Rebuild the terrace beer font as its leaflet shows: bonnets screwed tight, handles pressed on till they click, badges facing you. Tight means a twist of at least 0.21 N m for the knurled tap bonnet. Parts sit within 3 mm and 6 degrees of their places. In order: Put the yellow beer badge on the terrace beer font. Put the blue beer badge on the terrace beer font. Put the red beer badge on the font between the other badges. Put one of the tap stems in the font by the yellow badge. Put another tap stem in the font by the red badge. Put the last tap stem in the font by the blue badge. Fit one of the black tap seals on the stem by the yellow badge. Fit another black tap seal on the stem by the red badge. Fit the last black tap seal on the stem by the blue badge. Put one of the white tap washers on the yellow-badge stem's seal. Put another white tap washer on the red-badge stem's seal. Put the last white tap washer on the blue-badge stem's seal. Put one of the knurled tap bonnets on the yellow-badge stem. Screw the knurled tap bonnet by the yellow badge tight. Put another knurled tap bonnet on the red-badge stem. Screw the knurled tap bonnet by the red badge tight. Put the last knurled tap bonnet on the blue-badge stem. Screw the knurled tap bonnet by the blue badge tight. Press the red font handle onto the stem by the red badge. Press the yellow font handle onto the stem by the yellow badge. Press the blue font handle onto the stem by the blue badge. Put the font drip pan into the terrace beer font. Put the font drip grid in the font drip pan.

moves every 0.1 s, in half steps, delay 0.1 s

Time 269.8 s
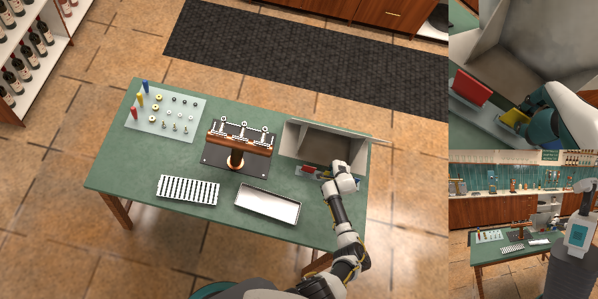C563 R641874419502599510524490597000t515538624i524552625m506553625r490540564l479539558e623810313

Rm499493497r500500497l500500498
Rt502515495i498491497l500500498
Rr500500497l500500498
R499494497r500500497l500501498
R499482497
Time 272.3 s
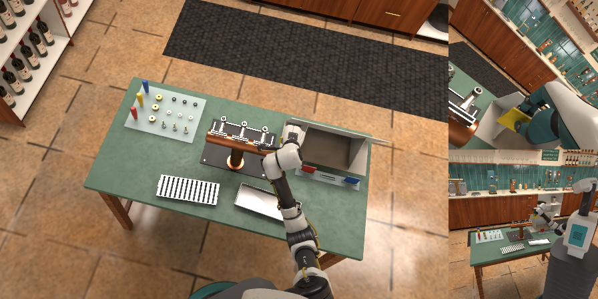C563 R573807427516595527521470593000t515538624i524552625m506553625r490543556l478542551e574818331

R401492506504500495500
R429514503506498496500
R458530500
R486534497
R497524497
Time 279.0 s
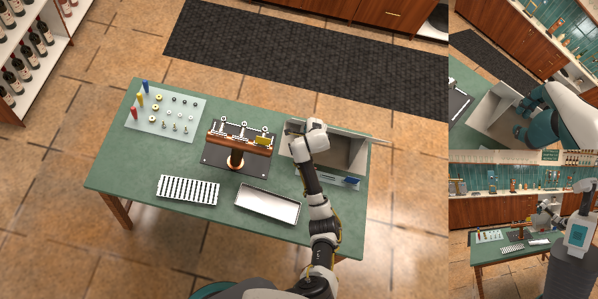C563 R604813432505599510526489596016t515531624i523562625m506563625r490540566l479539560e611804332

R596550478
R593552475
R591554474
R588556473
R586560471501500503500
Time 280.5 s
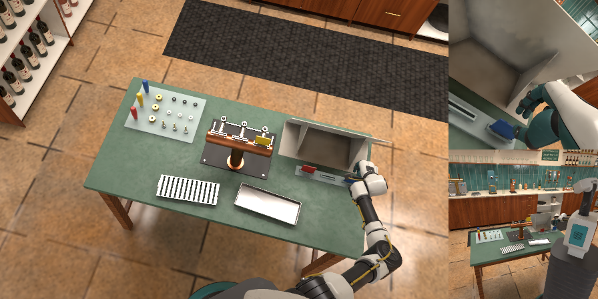C563 R666864413502599511525489596016t515531624i523562625m506563625r490540566l479539560e637794310

R497528497
R496526499
R497526497
R497524497
R497516497
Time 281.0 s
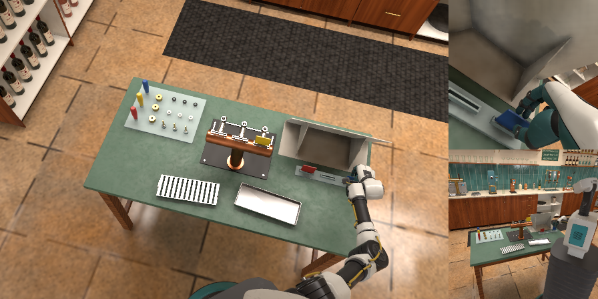C563 R666872413503599511525489596016t515531624i523562625m506563625r490540566l479539560e631801313

hold
hold
R497494497
hold
Rt500504500i500496500m500495500
R492494497
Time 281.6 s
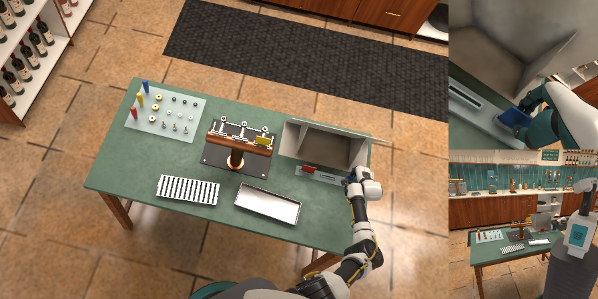C563 R666874413503599511525489596015t515532624i523562625m506562625r490540566l479539560e630802314

R491492497t500504500i500495500m500495500
Rt500504500i500495500m500495500
Rt500504500i500495500m500495500
Ri500495500m500495500
Rt500504500i500495500m500495500
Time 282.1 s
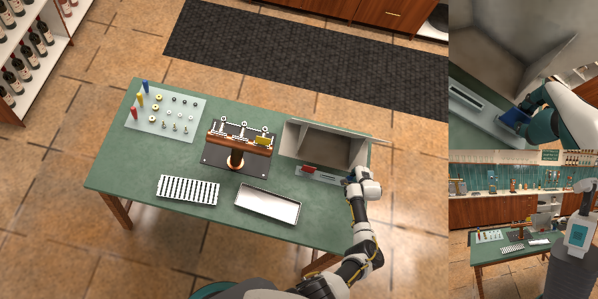C563 R666874413503599511525489596002t515537624i524554626m507554626r490540566l479539560e631802313

Rt500504498i500498499m500498498r500500499
R497496497t501511496i499496498m499496497r500500497l500500498
Rt502518493i498494497m499493496
Rt502516494m499493496r500500497l501500497
Ri498493497m499492496r500500497l501501497
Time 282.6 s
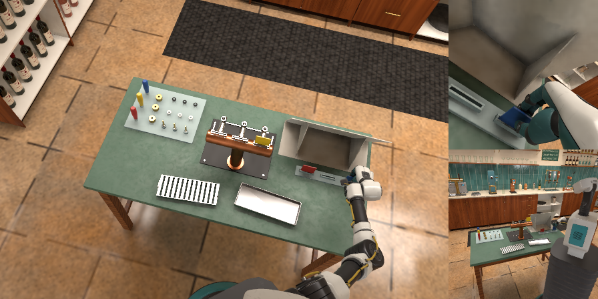C563 R666874413503599511525489596000t515539624i523554625m506553625r490540563l479539558e631802313

Ri498492497
Rr500500497l500500498
Ri499492497r500500497l500500498
hold
Rr500501497l500501498
R495494496
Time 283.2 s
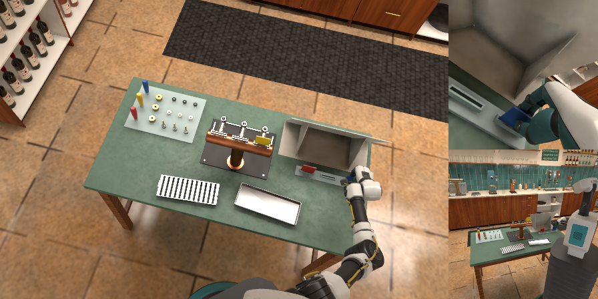C563 R666874413503599511525489596000t515539624i524553625m505553625r491540559l479540554e631802313

hold
Rr499501498l500501498
hold
hold
R497480497r500502499l500501499
R494464498
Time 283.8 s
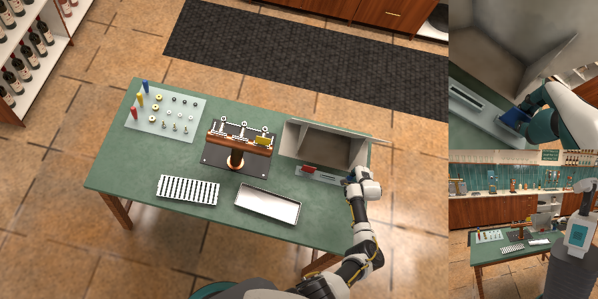C563 R665874413503599511525489596000t515539624i524553625m505553625r490542556l478541551e632801312

R487448500
R476440502501500498500
R451426513503500497500
R426422519504500495500
R412422522504500495500
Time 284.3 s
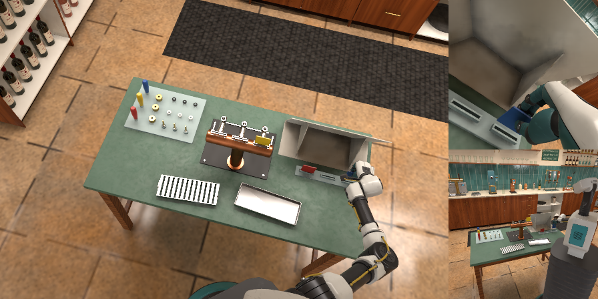C563 R659859415504599512525487596000t515539624i524553625m505553625r490543555l478542550e640791308

R407426523504500495500
R407428525503498497500
R406432527503498497500
R406434527504500495500
R403436524504500495500
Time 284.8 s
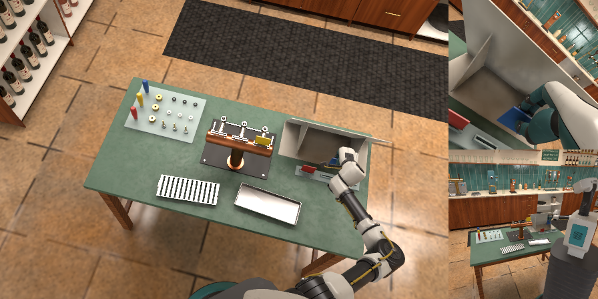C563 R635841422509598515524483596000t515539624i524553625m505553625r490543555l478542550e637793312

R400436525504500495500
R400440525504500495500
R400442525504500495500
R397442524504500495500
R397444522504500495500
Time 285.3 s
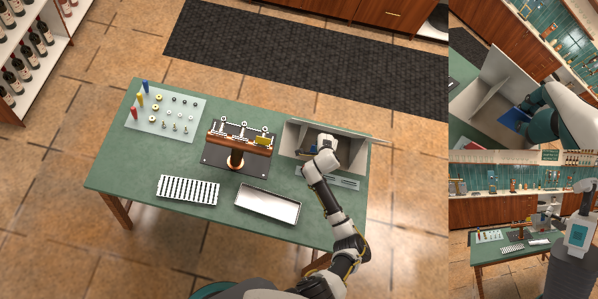C563 R610825429513597519523478595000t515539624i524553625m505553625r490543555l478542550e614810324

R400448520504498495500
R396450519505498498500
R397452517505500498500t501515494i498491496
R393452516503500497500
R393456516503500497500
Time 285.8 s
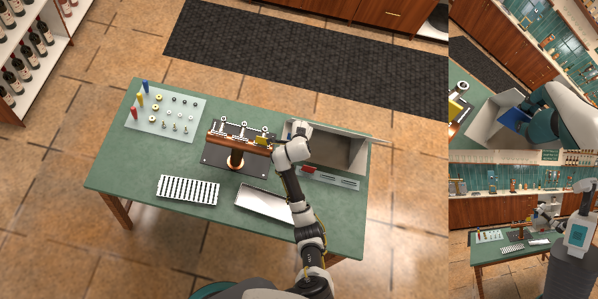C563 R583813435516596523522474594000t515539624i524553625m505553625r490543555l478542550e581814335

R394460514505500498500
R390462513
R389466508504498499500
R390472506505498498500
R388478506
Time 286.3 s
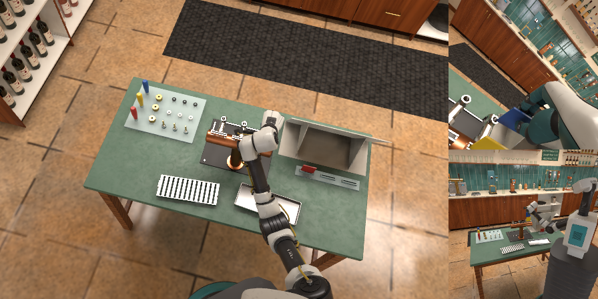C563 R554804439517595526521471593000t514539624i524552625m505553625r490543555l478542550e553807338

R384482504504500499500
R383490502504500499500
R386500499505498498500
R387510495
R399522493504500499500
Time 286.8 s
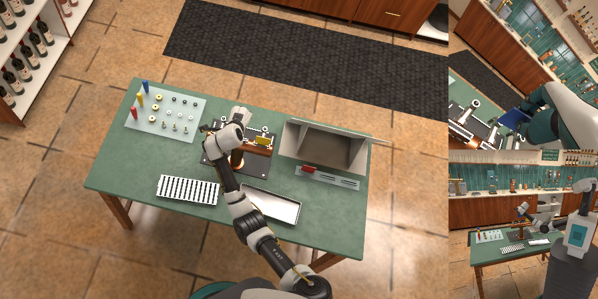C563 R524802440519594529519467592000t514539624i524552625m505553625r490543555l478542550e533799336

R428532494
R460538495503500499500
R482534496
R495526496
R501512498
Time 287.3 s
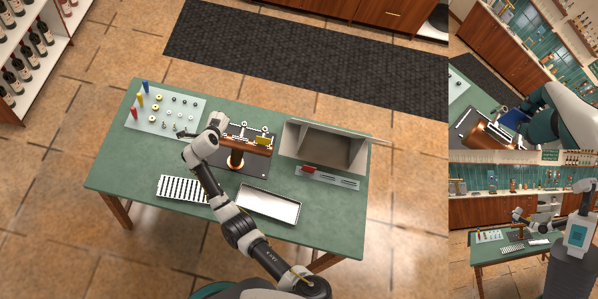C563 R510811440520593531520466592000t514539624i524552625m505553625r490543555l478542550e529798333

hold
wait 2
R499496496
hold
R501500496499502502500
R504504495501504503500
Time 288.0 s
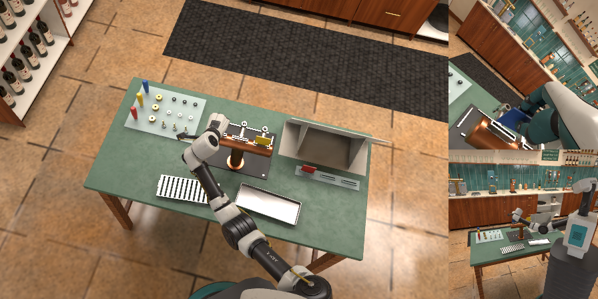C563 R511813440520593530520466592000t514539624i524552625m505553625r490543555l478542550e529799333

R503506497
R501508496502502501500
R499506496
R499504496
R498500495
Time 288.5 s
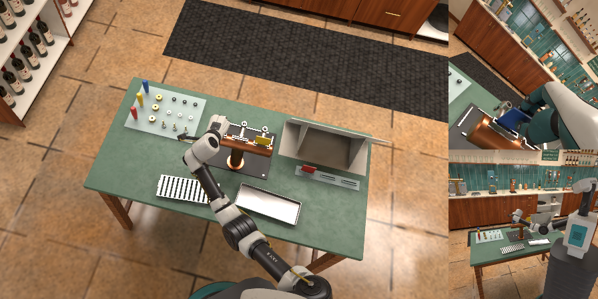C563 R511815440519593531522465591000t514539624i524552625m505553625r490543555l478542550e529800332

hold
R498498495
R498496495
R496496499496500501500
R499496504486502504500
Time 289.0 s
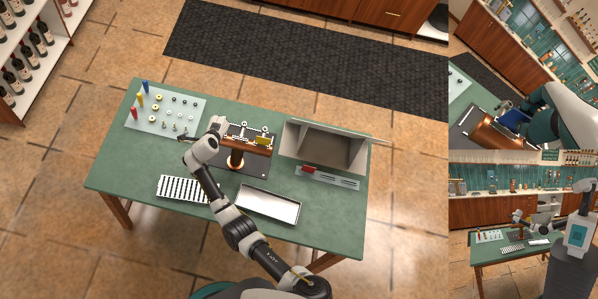C563 R511816439519594530522466592000t514539624i524552625m505553625r490543555l478542550e529800332

R499496508482502504500
R499496510481502506500
R499496508481502506500
R502494507483502507500
R503496503487502506500t503516494i497491496m500493497
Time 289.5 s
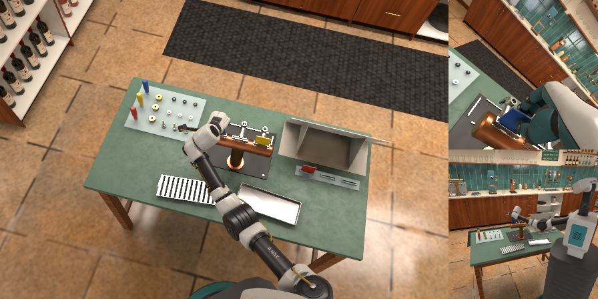C563 R511816442515598513525483595000t514539624i524552625m505553625r490543555l478542550e529789339

R504498501491502507500
R504502499497500509500
R505504498501500511500
R506506494502500511500
R506504496502500511500
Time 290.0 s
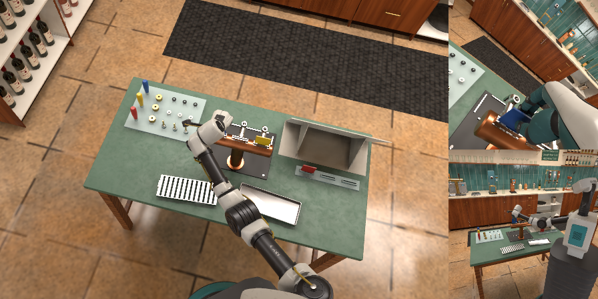C563 R512817442506599510527489596000t514539624i522552625m506553625r490543555l478542550e531789340

R506506496502500507500
R503504497501500504500
R499502496501500503500
hold
hold
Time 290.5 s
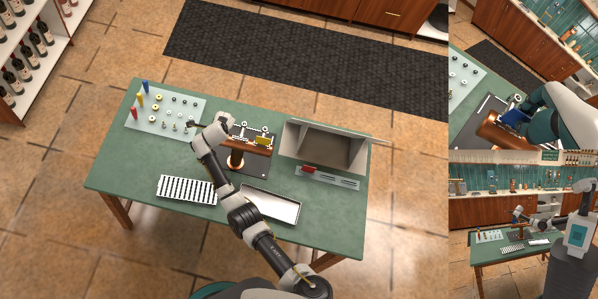C563 R513819442502599511527489596000t514539624i522552625m506553625r490543555l478542550e533792340

hold
hold
R501498496
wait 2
Rt502515495i499492497
Rt501507498i499496499m500497499
Rt500499500i500501500m500501500
Rt500498500i500502500m500502500
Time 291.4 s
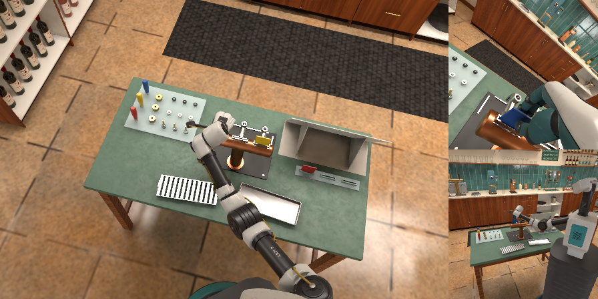C563 R513819442502599511527489596000t515538624i523553625m506554626r490543555l478542550e533792340

Rt500496500i500504500m500504500
Rt500493500i500508500m500508500r500498502l500499502
R499496497r500499504l500499503
Rt500497500i501505500r500498507l501498506
Rl500499503
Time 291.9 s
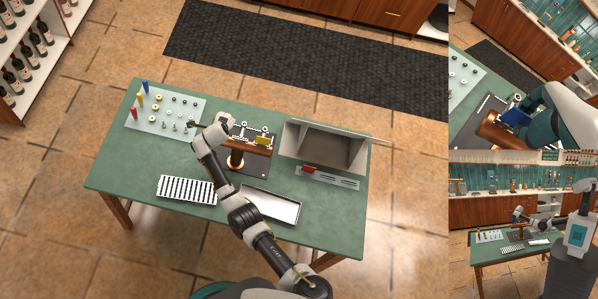C563 R513819442502599511528489596016t514531624i523561625m506562625r490542559l478541554e533792340

R499484496r500499503
R499468496r500500502l501499503
R501452498r500500502
R505440498l501499503
R530438500r500500502l500500502
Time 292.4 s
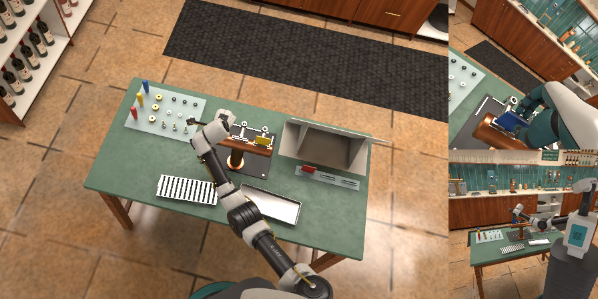C563 R514811442502599511527489595016t515531624i524562625m506562625r490541564l479539558e533790341

R563448503
R593464507
R608482506499498497500r500499501
R609498502
R608510499
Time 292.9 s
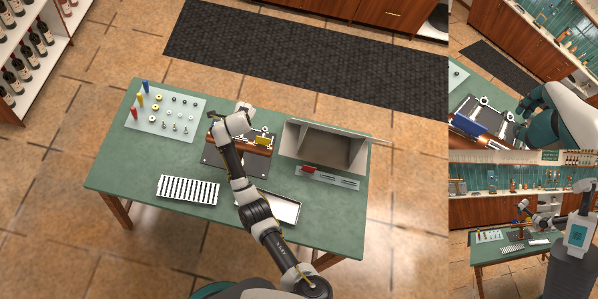C563 R537804444503599511527489596016t515531624i524562625m506562625r490540566l479539559e545794345

R605520496
R606526492499500497500
R603534489
R600538486
R599544483
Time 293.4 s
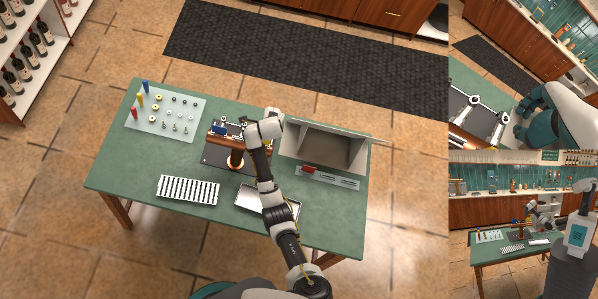C563 R565813442504599510526489596016t514531624i524562625m506562625r490540566l479539559e566804344

R598546481
R594552478
R591552474500498500500
R588556471
R587558469
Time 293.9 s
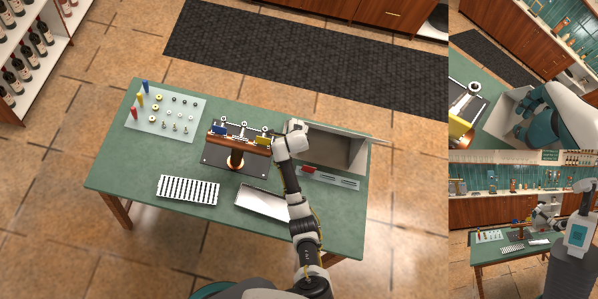C563 R587826438504599510525489596016t514531624i524562625m506562625r490540566l479539559e586811337

R583564467
R579566466501500503500
R574572464
R567574466
R557580469
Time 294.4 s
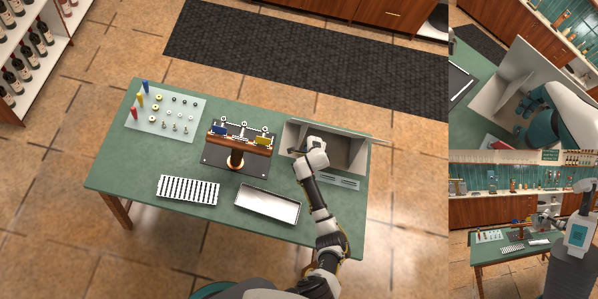C563 R610846429503599510525490596016t514531624i524562625m506562625r490540566l479539559e613813321

R545586473500498500500
R527576482
R514562490
R504544495
R499534497
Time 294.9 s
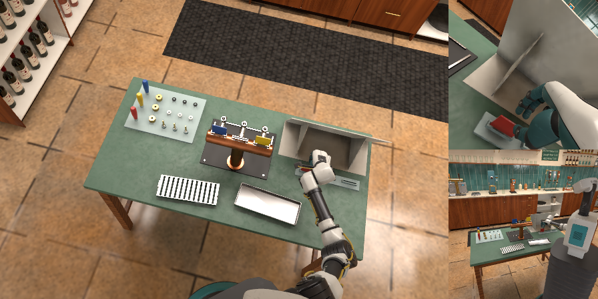C563 R617865425502599510524490596016t514531624i524562625m506562625r490540566l479539559e614816316

R498528499
R499528497
R498526499
R497522497
R499512497
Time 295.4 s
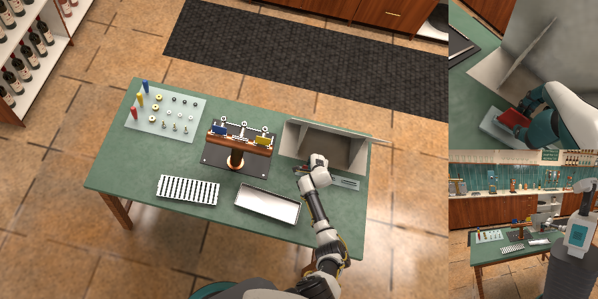C563 R617873425503599510524490596016t514531624i524562625m506562625r490540566l479539559e610818316

R499504497
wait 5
R498496499
hold
hold
Rm500499500
R498494499t501504500i500496500m500495500
R496494499
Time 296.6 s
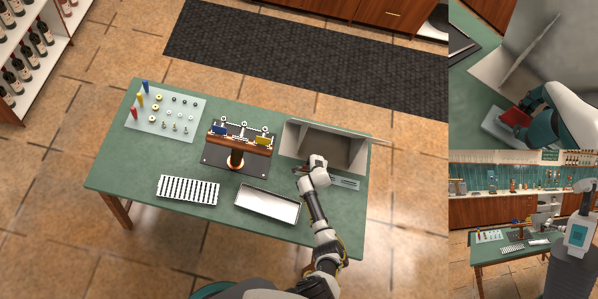C563 R617874425503599510524490596016t514531624i524562625m506562625r490540566l479539559e609818317

Ri500496500m500495499
Rt500503500i500495500m500495499
Rt500503500m500495500
Ri500495500
Rt500503500i500495500m500496500
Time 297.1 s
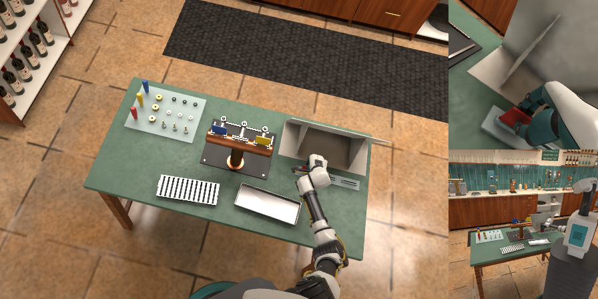C563 R617874425503599510524490596003t515537624i524555625m506554625r490540566l479539559e609818317

Rt500502499i500499499m500499499
Rt501509497i499497498m500497497r500500498l500500498
Rt502515494i498495497m500494496r500500497
Rt502516494i498493497l501500497
Rm499493497r500500497
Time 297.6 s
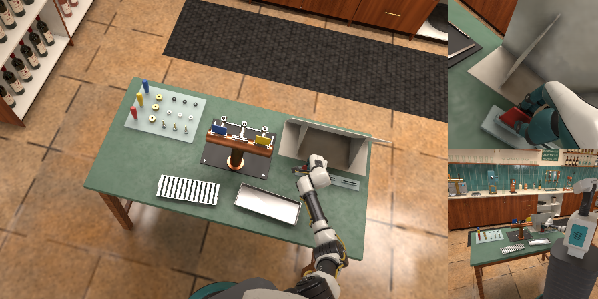C563 R617874425503599510524490596000t515539623i524554625m506553624r490540564l479539558e609818317

Rt501514495m499493497r500500497l501501497
hold
R498494499r500500497l500500498
R498482499r500500497l500500498
R496468499
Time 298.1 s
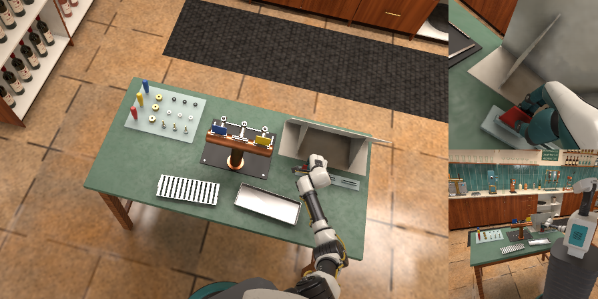C563 R617873426503599510524490596000t515539623i523553625m506553625r491540560l479540554e609818317

R492452499
R485442501503500499500r499501498l500501498
R470424509503500497500
R451410513504500495500
R441404518506500496500r500502499l500501499
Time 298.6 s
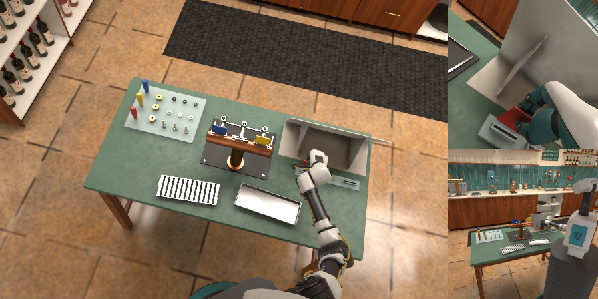C563 R612859427504599512524487596000t515539623i523553625m506553625r490541557l479541552e611816318

R438408519506500496500
R436410520504500495500
R435410522504500495500
R433412523504498495500
R431412523506498494500
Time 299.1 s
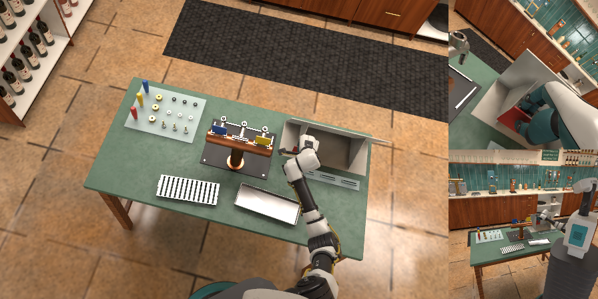C563 R596836433508598516524482595000t515539623i523553625m506553625r490542556l478542551e599816327

R425412521506500494500
R424418518506500496500
R422420518506500496500
R420424517504500495500
R415426513504500495500
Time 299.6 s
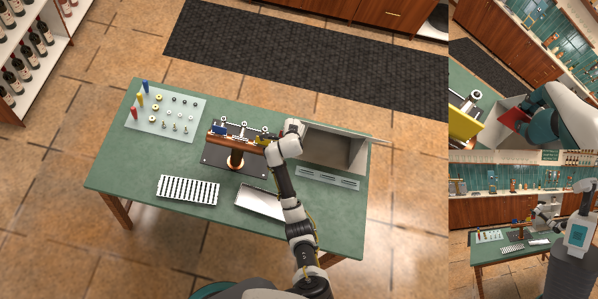C563 R577814439513597521522476594000t515539623i523553625m506553625r490542556l478542551e576811338

R410432509506498496500
R403440505506498496500
R399450497506500496500
R397468486506500496500
R396488477508500496500
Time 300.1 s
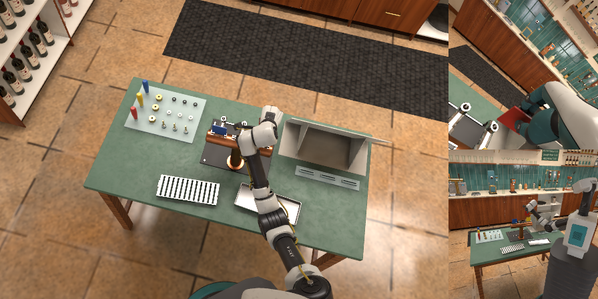C563 R553800441516595525521471594000t515539623i523553625m506553625r490542556l478542551e552804340

R405516469508500496500
R421540464506500496500
R452548473
R478546484503500499500
R496536494
